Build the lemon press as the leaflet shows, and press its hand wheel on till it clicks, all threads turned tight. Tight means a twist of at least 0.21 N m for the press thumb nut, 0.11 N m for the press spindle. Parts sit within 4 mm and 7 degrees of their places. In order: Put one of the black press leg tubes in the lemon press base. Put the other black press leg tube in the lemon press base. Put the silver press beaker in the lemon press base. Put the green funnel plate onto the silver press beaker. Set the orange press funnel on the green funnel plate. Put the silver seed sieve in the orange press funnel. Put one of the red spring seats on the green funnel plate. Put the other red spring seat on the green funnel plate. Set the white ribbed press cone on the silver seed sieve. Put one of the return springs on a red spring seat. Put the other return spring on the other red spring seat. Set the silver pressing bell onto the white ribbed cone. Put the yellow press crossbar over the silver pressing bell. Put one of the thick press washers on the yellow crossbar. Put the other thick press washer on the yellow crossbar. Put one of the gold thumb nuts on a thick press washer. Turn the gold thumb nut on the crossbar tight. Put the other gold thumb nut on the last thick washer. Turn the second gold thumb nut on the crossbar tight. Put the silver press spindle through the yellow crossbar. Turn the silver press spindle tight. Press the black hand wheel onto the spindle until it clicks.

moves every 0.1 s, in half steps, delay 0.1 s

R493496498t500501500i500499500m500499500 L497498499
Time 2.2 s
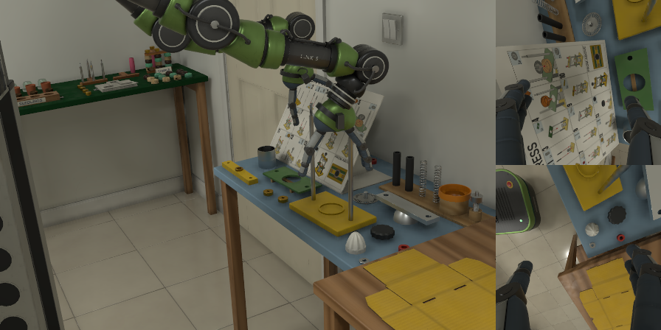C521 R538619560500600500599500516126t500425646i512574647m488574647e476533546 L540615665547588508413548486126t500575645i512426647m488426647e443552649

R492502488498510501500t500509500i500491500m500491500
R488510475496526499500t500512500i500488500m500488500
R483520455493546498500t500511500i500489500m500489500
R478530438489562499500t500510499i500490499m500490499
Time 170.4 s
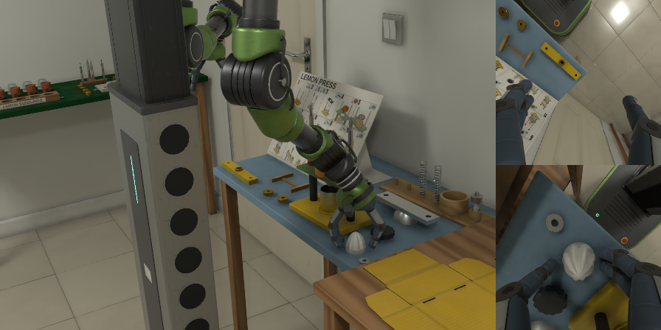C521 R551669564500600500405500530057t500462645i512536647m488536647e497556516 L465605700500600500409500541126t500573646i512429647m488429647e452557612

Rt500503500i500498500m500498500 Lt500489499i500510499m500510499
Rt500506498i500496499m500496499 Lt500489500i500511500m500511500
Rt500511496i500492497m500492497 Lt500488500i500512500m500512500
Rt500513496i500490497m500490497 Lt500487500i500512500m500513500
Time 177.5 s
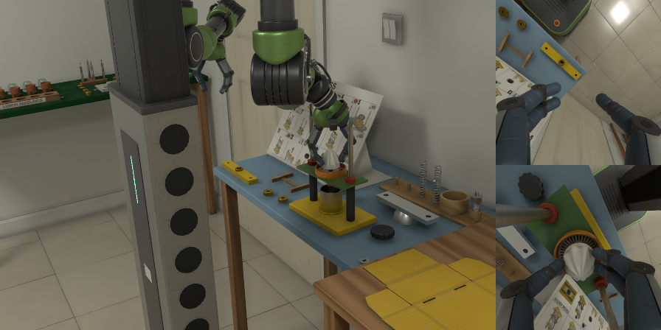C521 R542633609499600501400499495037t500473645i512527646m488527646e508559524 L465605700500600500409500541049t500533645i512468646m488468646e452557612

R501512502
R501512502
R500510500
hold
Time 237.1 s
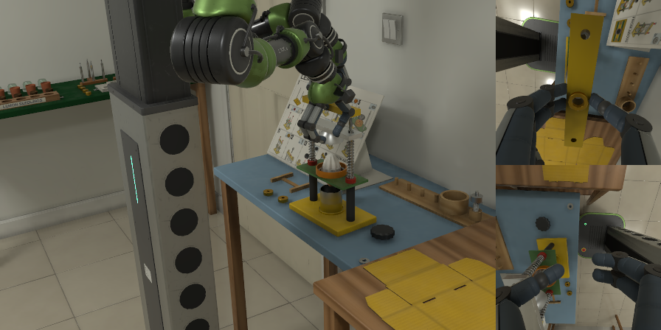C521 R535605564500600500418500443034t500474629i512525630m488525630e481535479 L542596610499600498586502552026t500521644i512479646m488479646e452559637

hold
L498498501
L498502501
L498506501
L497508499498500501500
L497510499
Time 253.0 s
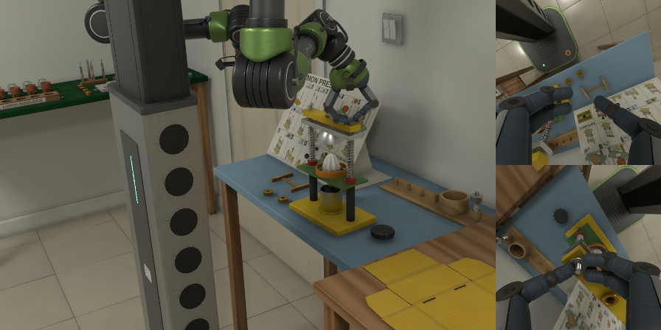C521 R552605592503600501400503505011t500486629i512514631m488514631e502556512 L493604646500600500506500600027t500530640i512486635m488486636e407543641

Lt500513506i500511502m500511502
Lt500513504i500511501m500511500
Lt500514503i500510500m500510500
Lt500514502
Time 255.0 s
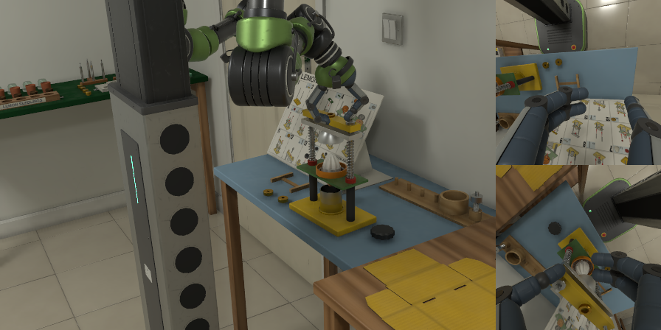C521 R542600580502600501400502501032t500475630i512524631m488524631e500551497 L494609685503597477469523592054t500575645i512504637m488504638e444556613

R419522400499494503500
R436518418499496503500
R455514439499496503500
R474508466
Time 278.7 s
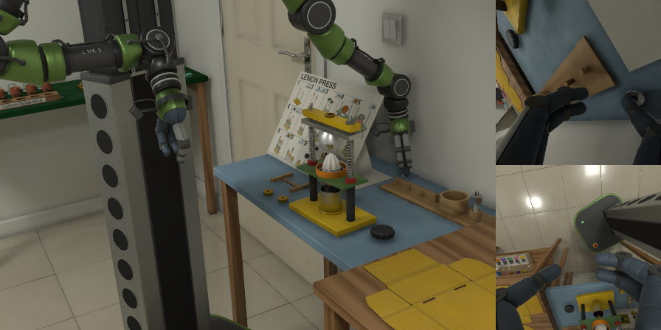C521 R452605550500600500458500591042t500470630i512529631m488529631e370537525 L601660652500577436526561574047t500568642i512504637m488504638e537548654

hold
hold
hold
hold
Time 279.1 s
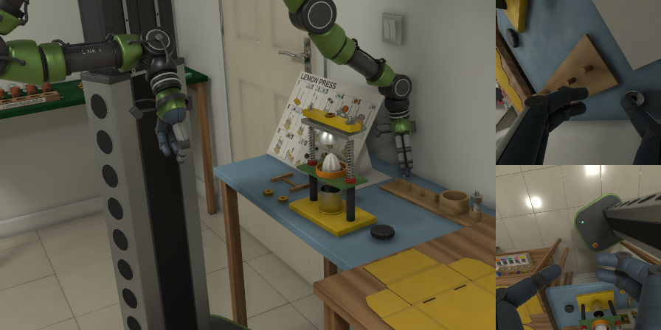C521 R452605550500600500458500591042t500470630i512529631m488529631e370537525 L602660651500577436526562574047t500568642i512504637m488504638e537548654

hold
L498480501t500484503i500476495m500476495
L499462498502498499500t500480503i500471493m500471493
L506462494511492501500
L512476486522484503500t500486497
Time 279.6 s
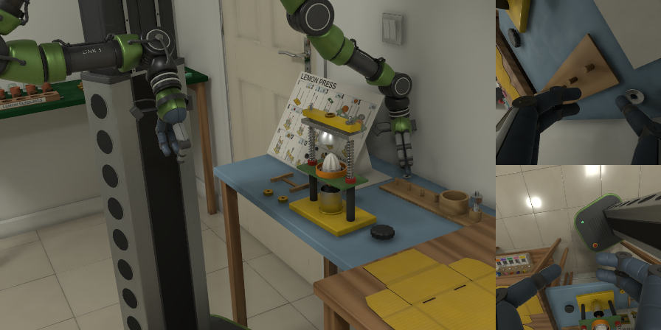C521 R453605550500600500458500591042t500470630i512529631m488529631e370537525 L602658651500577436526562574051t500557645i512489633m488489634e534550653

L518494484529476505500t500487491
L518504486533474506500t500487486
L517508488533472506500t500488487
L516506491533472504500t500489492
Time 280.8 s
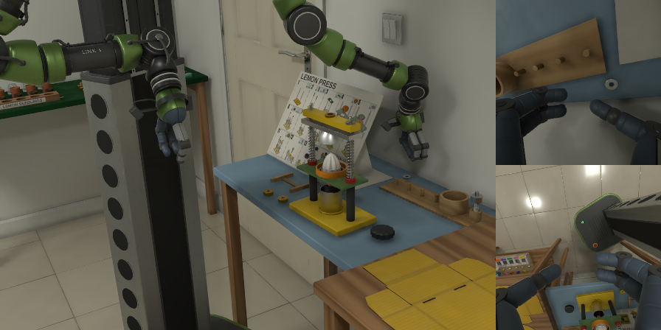C521 R452605550500600500458500591042t500470630i512529631m488529631e370537525 L607655653511598484483518597030t500524628i512477630m488477630e531552641

L490458560523470512500m500499500
L490462554518476511500
L493474536511484507500
hold
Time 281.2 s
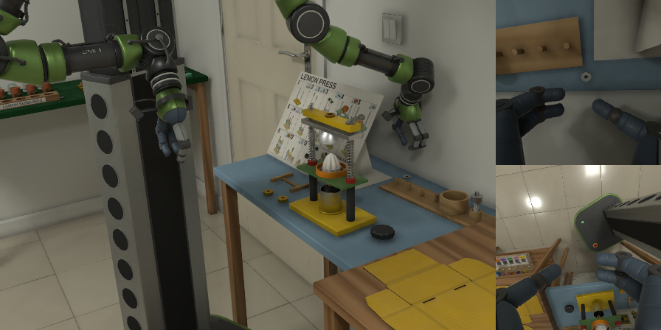C521 R452605550500600500458500591042t500470630i512529631m488529631e370537525 L606649663507600499466504594034t500526629i512475631m488475631e533551642

L496494508503496501500
hold
hold
hold
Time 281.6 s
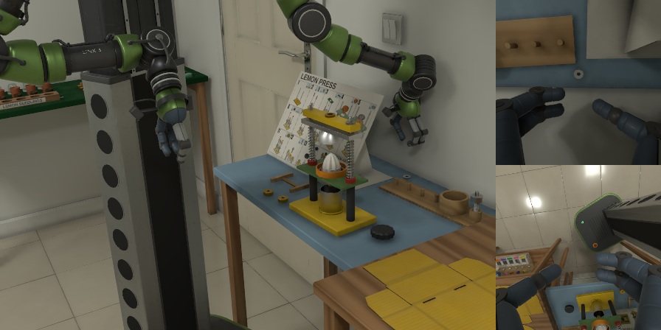C521 R453605550500600500458500591042t500470630i512529631m488529631e370537525 L606647665505600501462501593034t500526629i512475631m488475631e533551642

R498504501 L498502501
R498516501e500516500 L498514501e500516500
R498534501e500534500 L498532501e500534500
R498552501e500550500 L498552501e504548501
R498564501e502556499 L498564501e508552499
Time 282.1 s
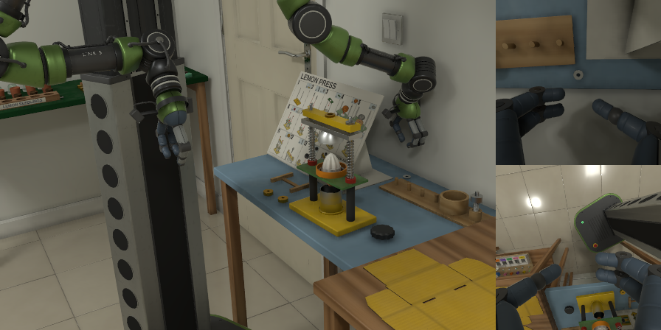C521 R452607550500600500458500591042t500470630i512529631m488529631e370539525 L606649665505600501462501593034t500526629i512475631m488475631e534552642

R498564501e502556499 L500564500e508552499
R498560501e500556500 L498558501e504554501
R498554501e500556500 L498554501e500554500
R498552501e500554500 L498552501e498556501
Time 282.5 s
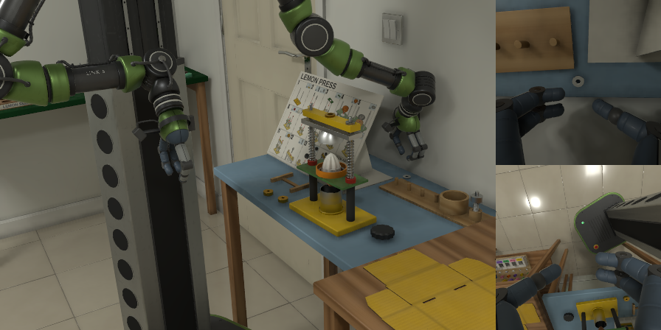C521 R452617550500600500458500591042t500470630i512529631m488529631e370548525 L606659665505600502462501593034t500526629i512475631m488475631e535561642

R498544501e499554498 L498544501e494560500
R498530501e497542499 L498528501e489548499
hold
hold
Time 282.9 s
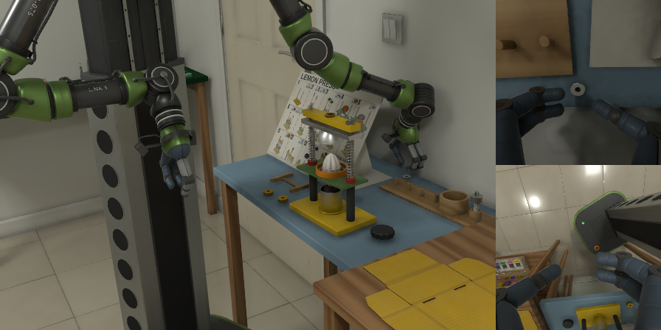C521 R453625550500600500458500591042t500470630i512529631m488529631e370556525 L606667665505600501462501593034t500526629i512475631m488475631e534570642

L498500501
hold
hold
hold
L500516500
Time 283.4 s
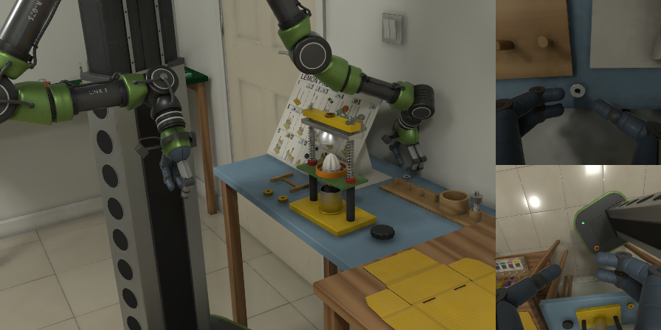C521 R453625550500600500458500591042t500470630i512529631m488529631e370558526 L606668665505600501462501593034t500526629i512475631m488475631e533571642

L500532500
L500540500501500502500
L500536500
L500524500
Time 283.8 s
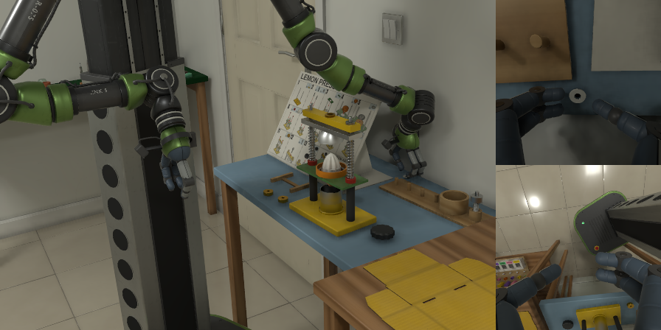C521 R452625550500600500458500591042t500470630i512529631m488529631e370558526 L606672665505600502462500593034t500526629i512475631m488475631e537569642

hold
hold
hold
hold
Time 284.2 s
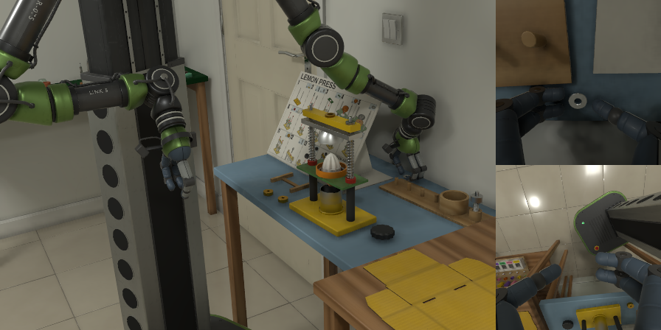C521 R453625550500600500458500591042t500470630i512529631m488529631e370558526 L606675665504600502462500593034t500526629i512475631m488475631e541567643

Lt500496500i500504500m500504500
Li500505500m500505500
Lt500495500i500505500m500505500
Lt500495500i500505500m500505500
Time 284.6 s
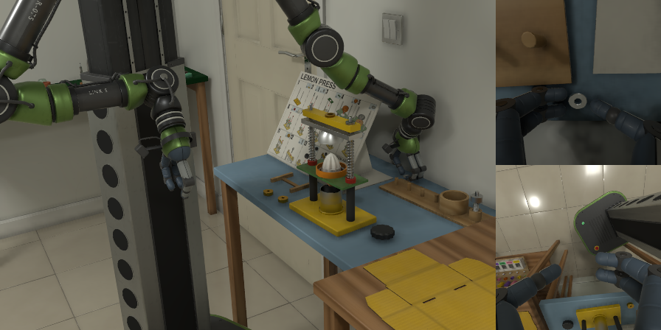C521 R453625550500600500458500591042t500470630i512529631m488529631e370558526 L606675665504600502462500593027t500523629i512479631m488478631e541567643

Lt500496500i500505500m500505500
Lt500495500i500505500m500505500
Lt500496500i500505500m500505500
Lt500496500i500505500m500505500
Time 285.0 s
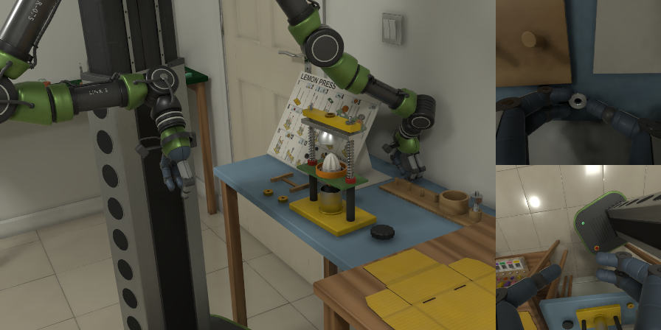C521 R453625550500600500458500591042t500470630i512529631m488529631e370558526 L606675665504600502462500593016t500517629i512484631m488484631e541567643

Lt500496500i500505500m500505500
Lt500499499i500501499m500501499
Lt500498498i500502498m500502498
L498502501
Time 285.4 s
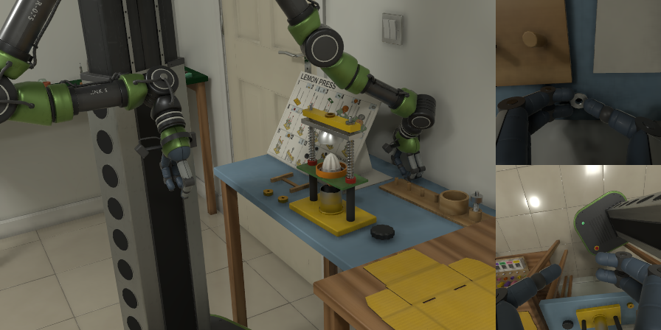C521 R452625550500600500458500591042t500470630i512529631m488529631e370558526 L606674665504600502462500593012t500515629i512487631m488486631e541567643

Lt500497499i500503498m500503498
Li500503499m500503499
hold
hold
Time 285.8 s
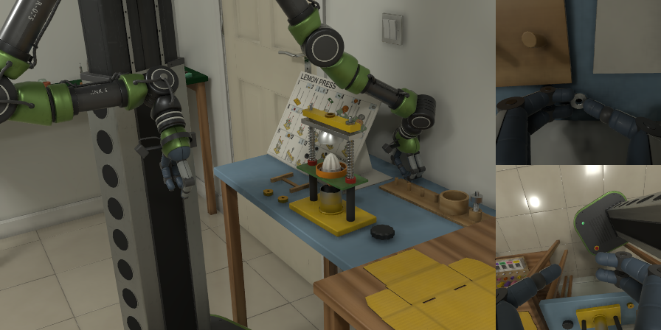C521 R452625550500600500458500591042t500470630i512529631m488529631e370558526 L606675665504600502462500593011t500515628i512487631m488486631e541567643

hold
hold
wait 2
L498492501
L498484501
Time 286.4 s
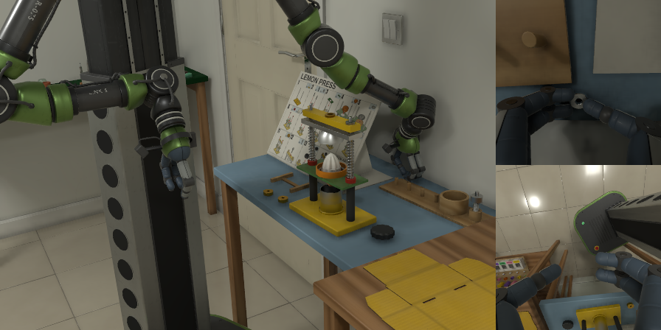C521 R452625550500600500458500591042t500470630i512529631m488529631e370558526 L606674665504600502462500593011t500514628i512487631m488486631e541567643

L498466501
L498450501
L498440501
L496440499
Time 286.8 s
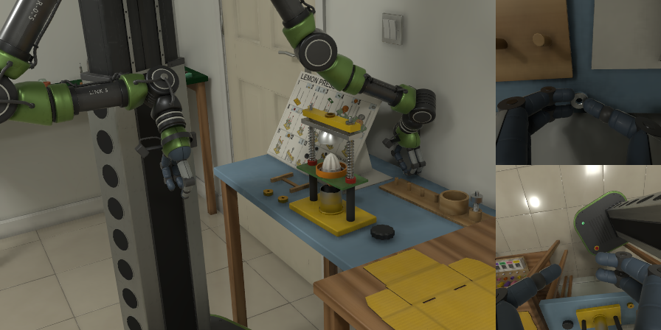C521 R453625550500600500458500591042t500470630i512529631m488529631e370558526 L606669665504600502462500593011t500515629i512487631m488487631e537569642

L497456499
L498476501
hold
hold
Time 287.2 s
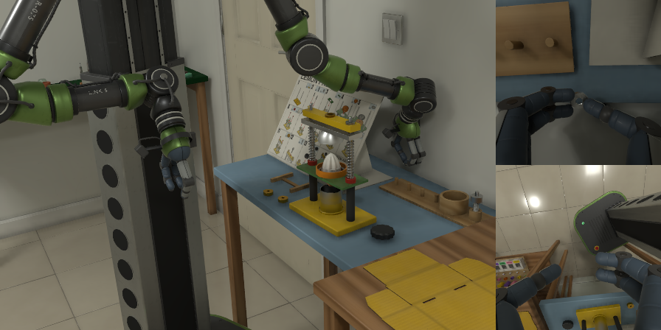C521 R452625550500600500458500591042t500470630i512529631m488529631e370558526 L606663665504600502462500593011t500515629i512487631m488487631e531572642

hold
L499484490501502502500
L500468473499506504500
L501456439499516509500
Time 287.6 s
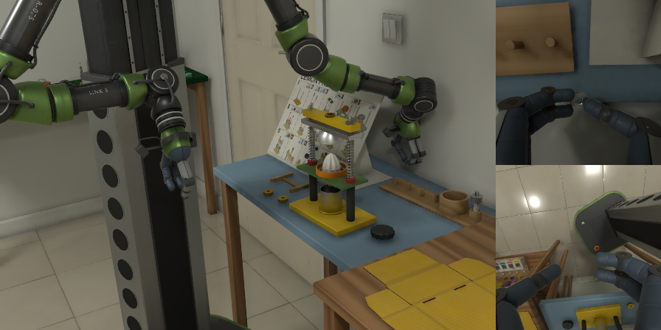C521 R453625550500600500458500591042t500470630i512529631m488529631e370558526 L606662664504600502462500593011t500515629i512487631m488487631e531572642

L503450406498524513500
L501450380499530517500
L499452366500534519500
L492452360500538519500
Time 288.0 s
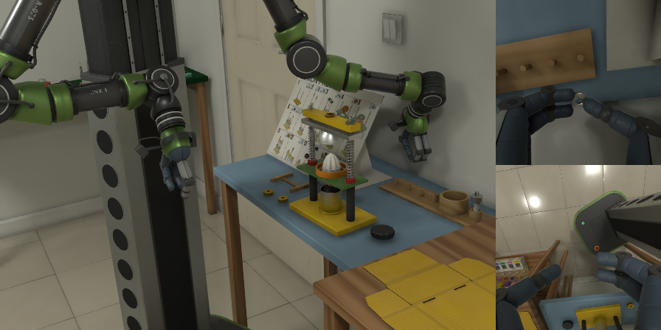C521 R452625550500600500458500591042t500470630i512529631m488529631e370558526 L606654650497600502475498597011t500515629i512487631m488487631e530572638

L487452357501540516500
L479450358501542515500
L471450360500542513500
L462450363501544510500
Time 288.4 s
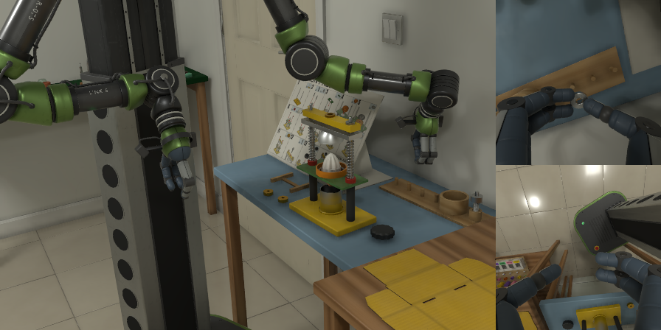C521 R453625550500600500458500591042t500470630i512529631m488529631e370558525 L604647627488599504497495600011t500515629i512487631m488487631e530572630

L454450366501546508500
L447452368499546504500
L437452371499546503500
L428454376498546501500
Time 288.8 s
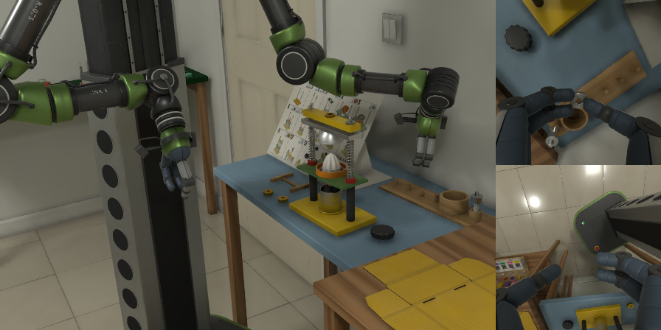C521 R452625550500600500458500591042t500470630i512529631m488529631e370558525 L597639605486599508522495597011t500515629i512487631m488487631e526573623

L419454379497548499500
L412456385495548497500
L405458390494548496500
L400462394492548494500
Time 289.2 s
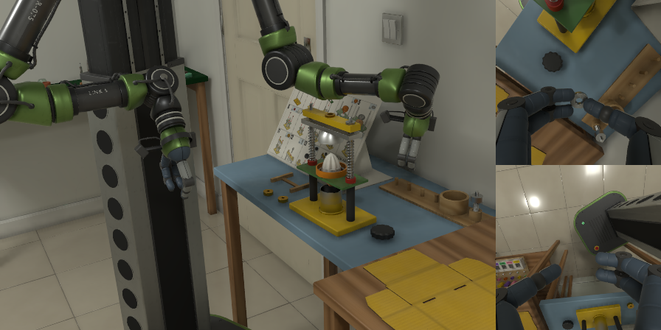C521 R452625550500600500458500591042t500470630i512529631m488529631e370558525 L585632585490599511547495588011t500515629i512487631m488487631e518575620

L395464397492548494500
L391466403490548495500
L388466406490550495500
L382468410488550495500
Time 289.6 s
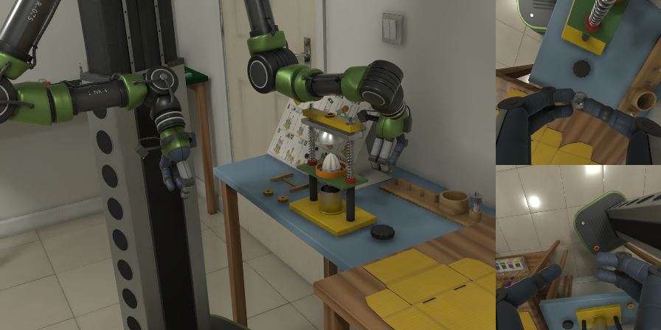C521 R452625550500600500458500591042t500470630i512529631m488529631e370558525 L568626569496600509569496573011t500515629i512487631m488487631e509577620

L381468412488550495500
L380470415489548497500
L380472415489548499500
L380472415489548499500
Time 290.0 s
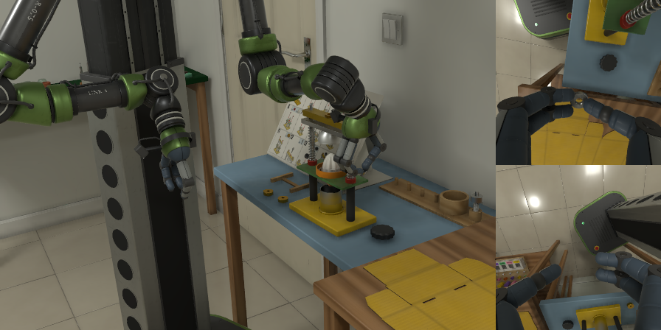C521 R452625550500600500458500591042t500470630i512529631m488529631e370558526 L549621554501600503586498551011t500515629i512487631m488487631e502578622

L378474415492548501500
L379474417492548501500
L381474417492548501500
L384476420492546501500
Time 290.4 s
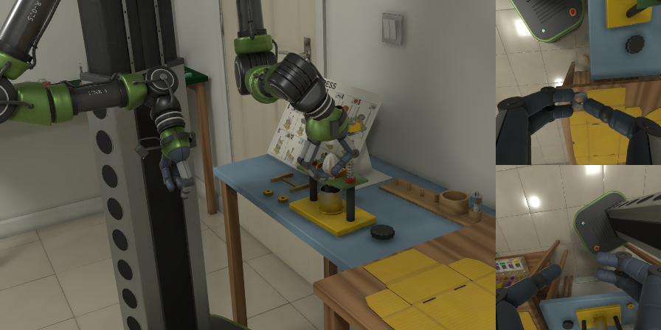C521 R452625550500600500458500591042t500470630i512529631m488529631e370558526 L530617540502600499596499527011t500515629i512487631m488487631e498578620

L392476426494544502500
L412482442494536502500
L435486456496526501500
L461492477496516501500
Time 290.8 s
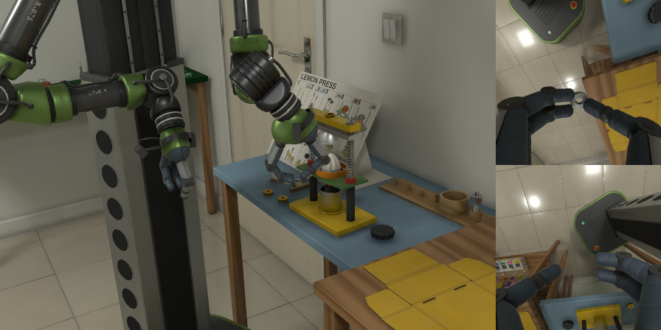C521 R452625550500600500458500591042t500470630i512529631m488529631e370558526 L515614529501600496600499506011t500515629i512487631m488487631e495576615

L482494489
hold
hold
hold
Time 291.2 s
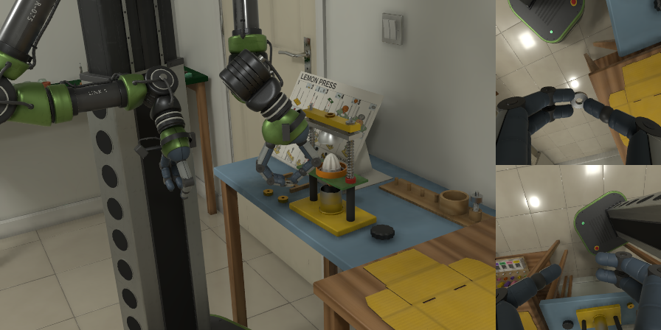C521 R452625550500600500458500591042t500470630i512529631m488529631e370558526 L510613525500600494600500499011t500515629i512487631m488487631e494576613

hold
hold
L501500504
L502500506
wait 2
Lt500496497i500502499m500501499
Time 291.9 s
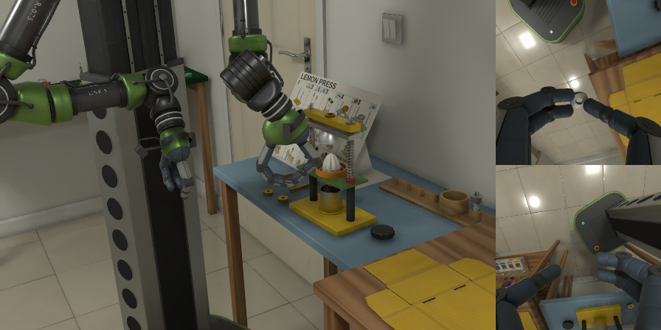C521 R452625550500600500458500591042t500470630i512529631m488529631e370558526 L510613526500600494600500499011t500515629i512487631m488487631e494576613

hold
hold
R499494503 L501494502
R499482503e499484498 L501482502e499482498
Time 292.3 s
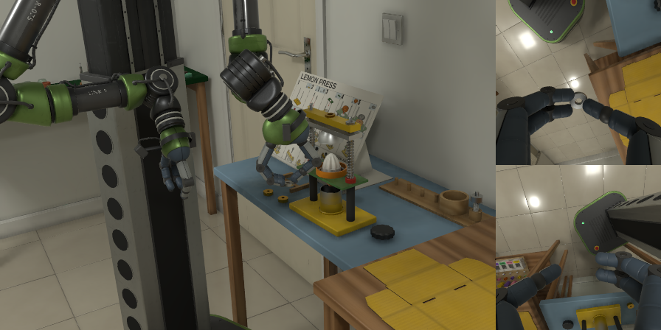C521 R452625550500600500458500591042t500470630i512529631m488529631e370558526 L510613526500600494600500499011t500514628i512487631m488486631e494576613

R499464504e500466500 L501464502e499464498
R501446504e500450500 L501444502e499448498
R501432504e500444500 L499432504t500497499m500503499e501442496
R501432504e500442500 L499432504e501442496
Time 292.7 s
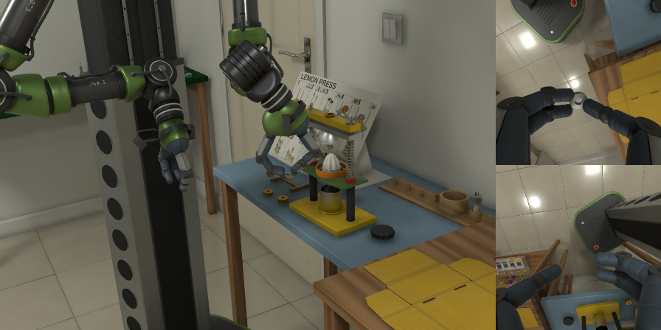C521 R452619550500600500458500591042t500470630i512529631m488529631e370553525 L510607526500600494600500499011t500514628i512487631m488486631e494572613

R501438502e498442501 L499438504e499442498
R499442503e500442500 L499442503e499442498
R499446503e500442500 L501446502e499442498
R499456503e502444499 L501454502e500444500
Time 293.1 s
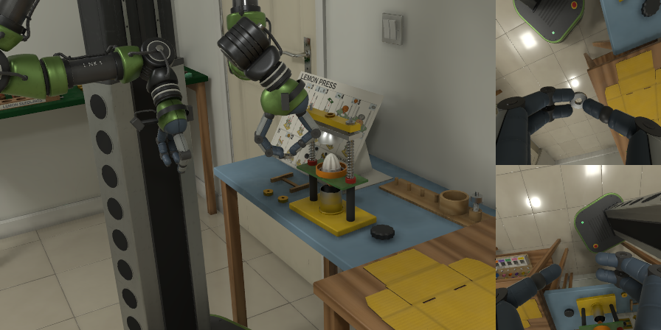C521 R452609550500600500458500591042t500470630i512529631m488529631e370544525 L510597526500600494600500499011t500514628i512487631m488486631e494563613

R501472504e503462501 Le500460500
hold
hold
hold
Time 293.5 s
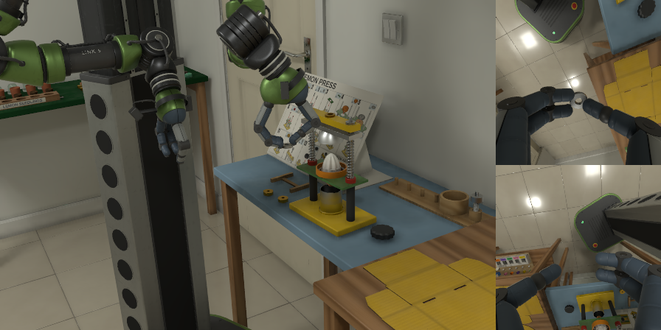C521 R452605550500600500458500591042t500470630i512529631m488529631e370537525 L510593525500600494600500499011t500514628i512487631m488486631e494556613

hold
B500500502
B498501509
B497501520
L500498506500500500500 B495502531
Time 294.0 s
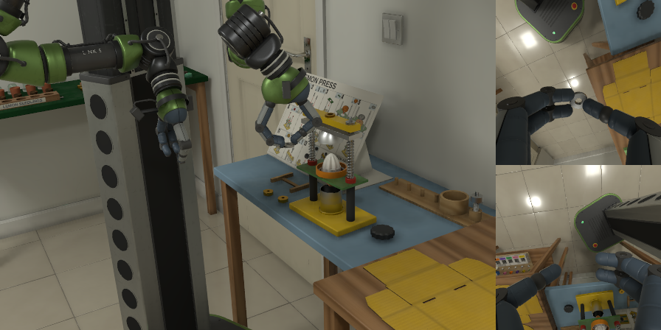C521 R453605550500600500456500590042t500470630i512529631m488529631e371537525 L512593527500600494600500500011t500514628i512487631m488486631e494556614

R499498504 B493503541
B491504549
B490504558
B489504565
